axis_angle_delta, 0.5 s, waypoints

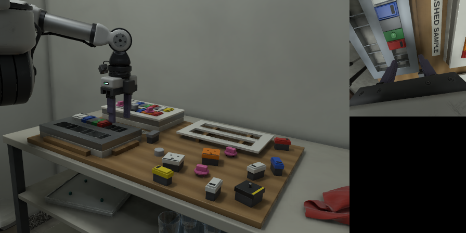R 619 152 89, 0 0 -100, 98 18 0, 57. Base. Camera 70 -532 339, 73 62 -27, 66 -75 5

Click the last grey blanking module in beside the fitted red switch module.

position: 5.6 -8.3 -0.5; rotation: 0.05 0.07 1.00 3.2
base: 0.0 0.0 0.0
